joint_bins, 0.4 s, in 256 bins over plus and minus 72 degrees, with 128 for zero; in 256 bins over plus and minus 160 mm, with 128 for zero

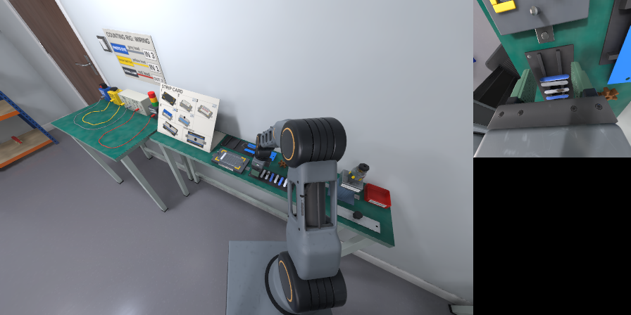R joints -7 32 106 5 40 120, 513 63 36, 3 6 -100, 89 -46 0, 61. Torso joints 441. Base. Camera 19 167 667, 67 1 -74, 1 -100 0

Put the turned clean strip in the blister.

147 124 145 211 123 38 120 128 128 128 128
